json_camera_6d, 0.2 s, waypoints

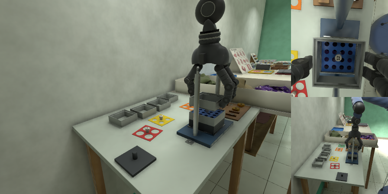R 217 1 505, 14 92 36, 68 17 -71, 85, tips 0 -57 177, 15 51 178, -15 51 178. Camera 286, -6 -95 -29
{"arm": {"position": [0.217, 0.001, 0.505], "rotation": [0.718, -0.344, 0.605, 0.682, 0.170, -0.712], "gripper": 0.085, "thumb": [0.000, -0.057, 0.177], "index": [0.015, 0.051, 0.178], "middle": [-0.015, 0.051, 0.178]}}

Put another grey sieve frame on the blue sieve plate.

{"arm": {"position": [0.218, 0.013, 0.509], "rotation": [0.712, -0.347, 0.611, 0.687, 0.164, -0.708], "gripper": 0.071, "thumb": [0.000, -0.048, 0.176], "index": [0.015, 0.042, 0.178], "middle": [-0.015, 0.043, 0.178]}}
